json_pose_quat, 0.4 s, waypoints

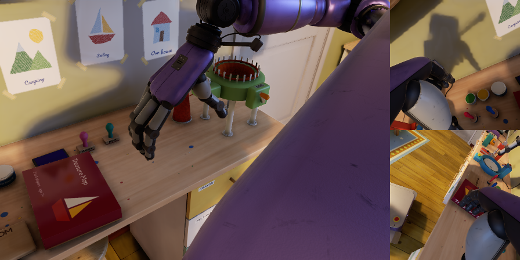R 518 -319 171, -10 -14 -98, 31 94 -17, 168, tips 26 -44 201, 37 206 201, 7 207 202, -22 208 196, -49 203 163. L 831 158 262, 0 0 -100, -100 0 0, 168, tips 26 19 216, 37 -182 218, 7 -183 219, -22 -184 213, -49 -181 180. Camera 121 260 691, 44 -68 -58, -81 -58 7
{"right": {"position": [0.518, -0.319, 0.171], "rotation": [0.040, -0.162, -0.983, 0.078], "gripper": 0.168, "thumb": [0.026, -0.044, 0.201], "index": [0.037, 0.206, 0.201], "middle": [0.007, 0.207, 0.202], "ring": [-0.022, 0.208, 0.196], "little": [-0.049, 0.203, 0.163]}, "left": {"position": [0.831, 0.158, 0.262], "rotation": [0.001, 0.707, -0.707, -0.001], "gripper": 0.168, "thumb": [0.026, 0.019, 0.216], "index": [0.037, -0.182, 0.218], "middle": [0.007, -0.183, 0.219], "ring": [-0.022, -0.184, 0.213], "little": [-0.049, -0.181, 0.180]}}

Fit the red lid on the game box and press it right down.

{"right": {"position": [0.486, -0.420, 0.168], "rotation": [0.054, -0.161, -0.981, 0.098], "thumb": [0.027, -0.044, 0.201], "little": [-0.049, 0.204, 0.162]}, "left": {"rotation": [0.000, 0.707, -0.707, 0.000]}}
